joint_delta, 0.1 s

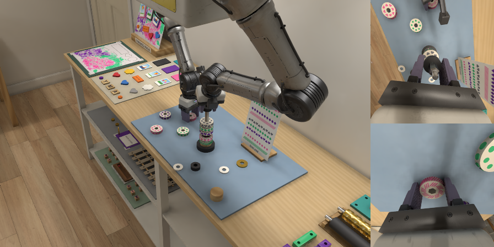R joints -41 27 -55 79 -32 -39 -20, -168 -199 823, 0 0 -100, 97 22 0, 51. L joints -29 28 -76 115 -6 -62 -39, -105 1 1003, -17 -39 -91, -91 41 0, 36. Torso joints 759. Camera 592 902 1737, -45 -68 -58, -83 55 0

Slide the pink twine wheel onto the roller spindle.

R495506500514503493497497 L539533489476609621470497
